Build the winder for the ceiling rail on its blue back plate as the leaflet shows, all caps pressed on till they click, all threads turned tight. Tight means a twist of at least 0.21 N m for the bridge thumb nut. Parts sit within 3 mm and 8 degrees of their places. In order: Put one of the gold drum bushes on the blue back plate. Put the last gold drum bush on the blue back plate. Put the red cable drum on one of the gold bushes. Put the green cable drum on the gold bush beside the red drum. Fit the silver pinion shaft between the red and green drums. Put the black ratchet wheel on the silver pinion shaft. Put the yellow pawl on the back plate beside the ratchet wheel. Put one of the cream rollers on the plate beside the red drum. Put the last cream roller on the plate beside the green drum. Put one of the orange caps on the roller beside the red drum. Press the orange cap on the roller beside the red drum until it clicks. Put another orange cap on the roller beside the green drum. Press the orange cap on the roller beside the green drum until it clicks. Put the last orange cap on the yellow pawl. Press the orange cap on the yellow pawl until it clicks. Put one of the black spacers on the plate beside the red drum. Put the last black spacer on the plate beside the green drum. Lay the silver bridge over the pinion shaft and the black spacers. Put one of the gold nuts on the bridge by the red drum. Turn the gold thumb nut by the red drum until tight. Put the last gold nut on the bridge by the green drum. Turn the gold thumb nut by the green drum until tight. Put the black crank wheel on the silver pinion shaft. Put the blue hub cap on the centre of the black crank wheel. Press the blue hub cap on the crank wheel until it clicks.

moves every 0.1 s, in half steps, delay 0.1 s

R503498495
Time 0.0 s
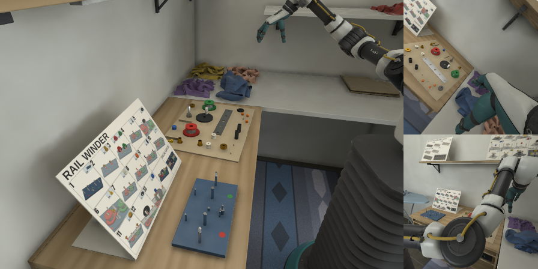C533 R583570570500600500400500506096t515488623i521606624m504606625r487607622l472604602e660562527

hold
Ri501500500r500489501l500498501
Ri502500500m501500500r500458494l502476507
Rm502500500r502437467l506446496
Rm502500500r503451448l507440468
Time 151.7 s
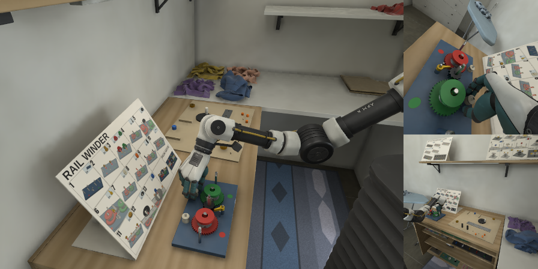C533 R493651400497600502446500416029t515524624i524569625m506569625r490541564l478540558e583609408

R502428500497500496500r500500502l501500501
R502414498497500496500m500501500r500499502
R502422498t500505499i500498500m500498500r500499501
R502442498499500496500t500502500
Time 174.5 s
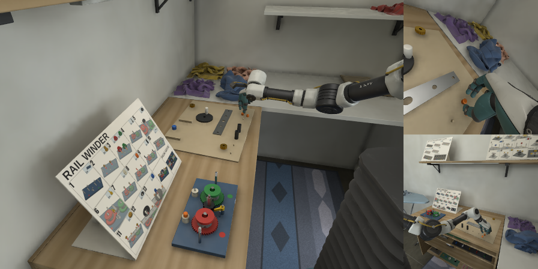C533 R552649543500600500488500599024t515527624i524567626m506566626r490540566l478539560e620600468

R502506500t500505500i500494500m500494500
R500516500
R500520498i500494499m500495499
R502518498t500499500i500498499m500499499
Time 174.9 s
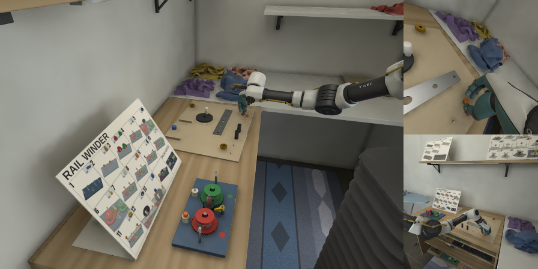C533 R552652544500600500488500599015t515531624i524561626m506561626r490540566l478539560e619601467

R502508498500500500500t500504499i500497499m500497499r500500499l500500499
R504500497t500503500i500500501m500499500r499500500
Rt500504499i500499500m500499500r500500499
Rt500502501i500497501m500497501r500500501
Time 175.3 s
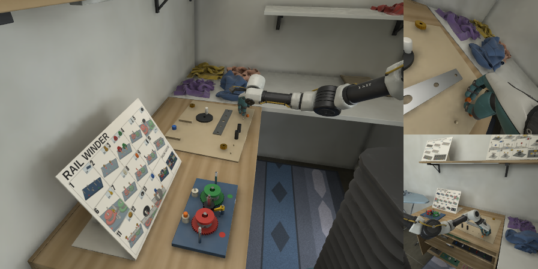C533 R552654544500600500488500599010t515534624i524559625m506559625r490540566l478539559e617601466

Rt500503501i500495500m500496501
Rt500498500i500495500m500501500
Rt500502499i500497499m500498499
Rt500509498i499497499m500496498r500500498
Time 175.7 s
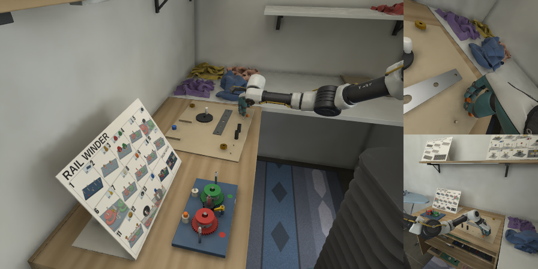C533 R552654544500600500488500599008t515534625i524555626m506558626r490540567l478539559e617601466

Rt501514496i499496498m500494497r500500497l501501497
R502492498t501512496m500495498r500500497
R502474498i499495498m500494498r500500497
R502448498t501510497r500500497l501501498
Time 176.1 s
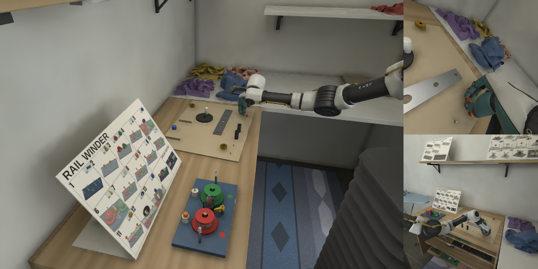C533 R552654544500600500488500599005t515537624i524555625m506557625r490540564l479540557e617601466

R502420498m500493497r500500497l500500498
R502402498t501511497r500500497l500500498
R504412497t501512496i498494498r500500497l500500498
R504434497t501514496m499492497l500501498
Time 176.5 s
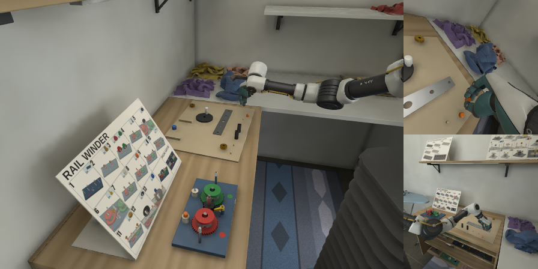C533 R552636544500600500488500599005t516536624i524555625m507557626r490540559l479540554e622595472

R502466498t501514495i498493497m499492496r500501498l500501498
hold
R502496498i499493498r500501498l500501499
Ri499494498r499501499l500501499
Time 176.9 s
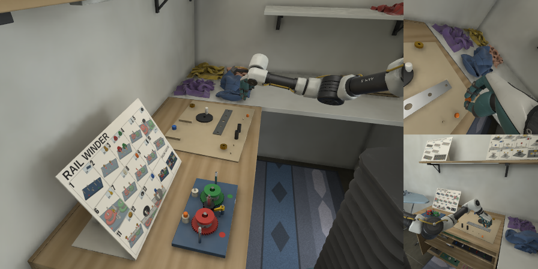C533 R552632544500600500488500599004t516537624i524555625m506556625r490541557l478541552e622594473

R501494494
R494496479500494500500t500514495r500502499
R486496460500484500500
R476496437502474502500
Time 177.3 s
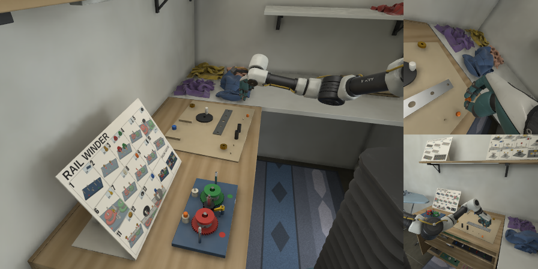C533 R551632541500600500485500599004t516537624i524555625m506557625r490542556l478542551e623594473

R471496420502466502500
R467498408500462500500
R465498407500462500500
R462498405500462500500
